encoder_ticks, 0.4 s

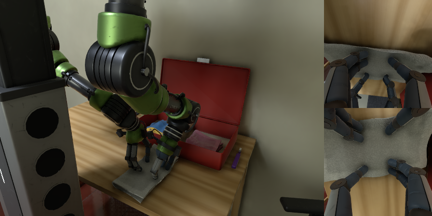R joints -5 -19 82 10 -101 -8, 220 -156 23, 3 24 -97, 99 11 6, 44, tips 0 -31 145, 12 30 147, -12 30 147. L joints -75 -11 76 -44 -55 -70, 211 -77 22, -3 -24 -97, 99 11 -5, 44, tips 0 31 145, 12 -30 146, -12 -30 147. Torso joints 816. Base. Camera -294 -544 527, 74 56 -39, 61 -79 2
1991,1835,2980,2162,901,1958,44,0,-31,145,12,30,147,-12,30,147,1194,1925,2908,1548,1426,1247,44,0,31,145,12,-30,146,-12,-30,147,816,0,0,2048

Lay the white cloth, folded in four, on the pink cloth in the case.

1991,1836,2977,2162,904,1958,28,0,-20,142,12,21,145,-12,21,145,1194,1927,2903,1548,1428,1249,27,0,19,142,12,-21,145,-12,-21,145,815,0,0,2048
